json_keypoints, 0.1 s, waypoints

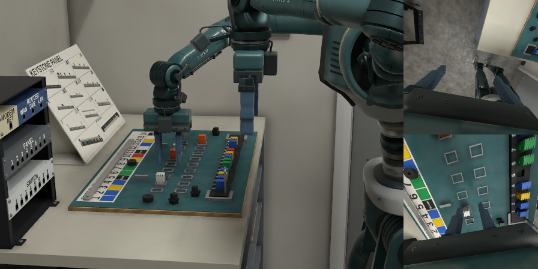R 521 -123 955, 0 0 -100, -100 0 0, 35. L 292 297 1180, 0 0 -100, 0 -100 0, 110. Base. Camera 216 1381 1487, 14 -95 -30, -99 -14 -2
{"right": {"points": [521.1, -122.1, 1075.4, 548.3, -122.6, 955.3, 492.9, -122.7, 955.5]}, "left": {"points": [292.3, 297.4, 1300.5, 292.5, 232.5, 1180.4, 292.4, 362.5, 1180.5]}, "base": [0.0, 0.0, 0.000]}

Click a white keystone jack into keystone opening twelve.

{"right": {"points": [537.4, -100.1, 1063.4, 566.1, -100.1, 943.6, 510.7, -100.5, 943.2]}, "left": {"points": [292.0, 297.3, 1300.5, 292.2, 232.3, 1180.5, 292.0, 362.3, 1180.4]}, "base": [0.0, -0.4, 0.000]}
